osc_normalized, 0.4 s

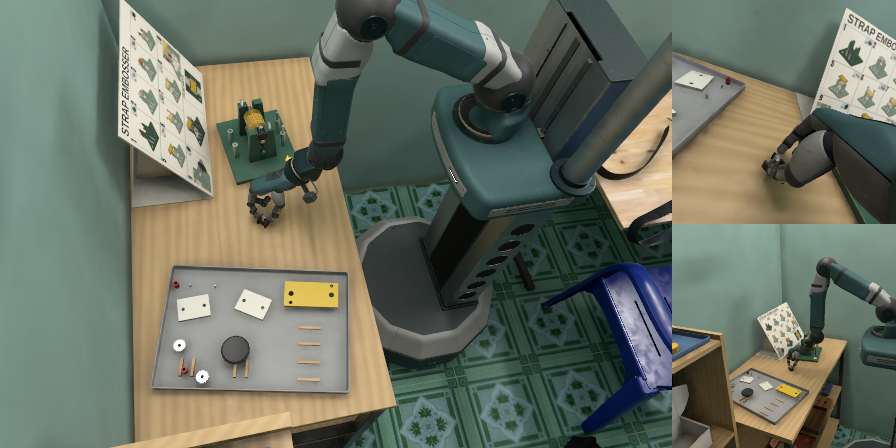R 536 5 38, 16 27 -95, 91 -41 4, 10, tips 15 29 124, 16 64 126, 7 44 74. Base. Camera 580 617 1083, -17 -46 -87, -97 21 8

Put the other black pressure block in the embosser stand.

[0.000, 0.000, 0.000, 0.000, 0.000, 0.000, 1.00, 0.001, 0.039, 0.000, 0.006, -0.068, 0.001, 0.000, 0.000, 0.000, 0.000, 0.000, 0.000]
